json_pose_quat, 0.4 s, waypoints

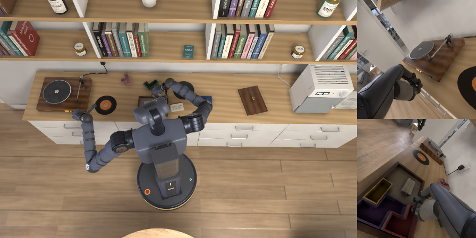R 504 -80 58, -1 -1 -100, 34 94 -2, 0, tips 15 40 124, 24 53 125, 6 54 125, -10 42 56, -22 42 51. L 477 493 118, 24 5 -97, -69 -70 -21, 0, tips 15 -45 123, 24 -51 125, 6 -51 124, -10 -43 56, -22 -42 51. Base. Camera -514 47 1829, 41 -12 -91, -28 -96 0
{"right": {"position": [0.504, -0.080, 0.058], "rotation": [0.005, -0.172, -0.985, 0.007], "gripper": 0.000, "thumb": [0.015, 0.040, 0.124], "index": [0.024, 0.053, 0.125], "middle": [0.006, 0.054, 0.125], "ring": [-0.010, 0.042, 0.056], "little": [-0.022, 0.042, 0.051]}, "left": {"position": [0.477, 0.493, 0.118], "rotation": [0.069, -0.915, 0.383, -0.104], "gripper": 0.000, "thumb": [0.015, -0.045, 0.123], "index": [0.024, -0.051, 0.125], "middle": [0.006, -0.051, 0.124], "ring": [-0.010, -0.043, 0.056], "little": [-0.022, -0.042, 0.051]}, "base": [0.000, 0.000, 0.000]}

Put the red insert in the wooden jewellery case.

{"right": {"position": [0.504, -0.081, 0.042], "thumb": [0.017, 0.055, 0.118], "index": [0.022, 0.045, 0.122], "middle": [0.006, 0.048, 0.122], "ring": [-0.011, 0.043, 0.056], "little": [-0.021, 0.042, 0.051]}, "left": {"thumb": [0.017, -0.058, 0.118], "index": [0.021, -0.044, 0.122], "middle": [0.005, -0.046, 0.121], "ring": [-0.011, -0.043, 0.055]}}
